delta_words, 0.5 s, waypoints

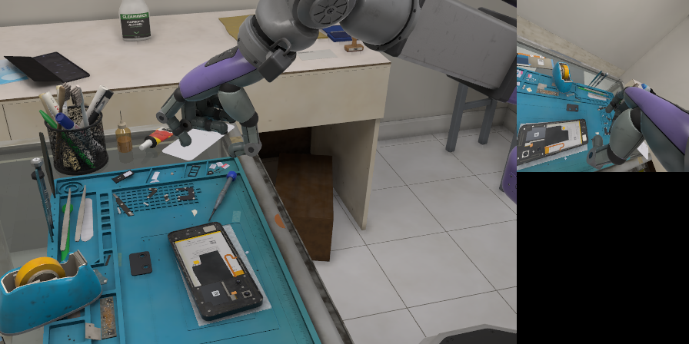R -53 350 596, 0 100 0, -95 0 31, 26, tips 16 17 107, 16 79 106, 7 37 87, -9 31 79, -18 32 71. Camera 504, 0 54 84, 100 -1 0

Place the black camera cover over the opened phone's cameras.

R left 71 down 61 near 21 cw 35 tipleft 1 close 3t500501499i501498499m500499500r500500499l501500500
